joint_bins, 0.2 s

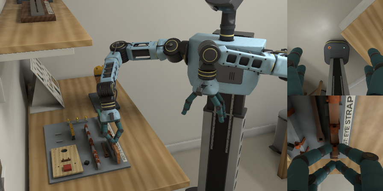R joints 42 84 -58 107 -89 58 65, 452 -364 85, 23 25 -94, -70 72 2, 6, tips 18 -11 130, 19 11 130, -19 6 130, -19 -5 131. L joints 104 18 -84 83 -78 101 -23, 473 28 311, 0 0 -100, 0 -100 0, 112, tips 19 66 131, 19 -66 131, -19 -66 131, -19 66 131. Torso joints 760. Base. Camera 1444 268 822, -82 -40 -41, -44 90 -1

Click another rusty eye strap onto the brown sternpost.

128 128 128 128 128 128 128 9 128 121 130 128 138 132 128 139 133 128 117 133 128 128 128 128 128 128 128 255 128 128 128 128 128 128 128 128 128 128 128 128 128 128 128 128
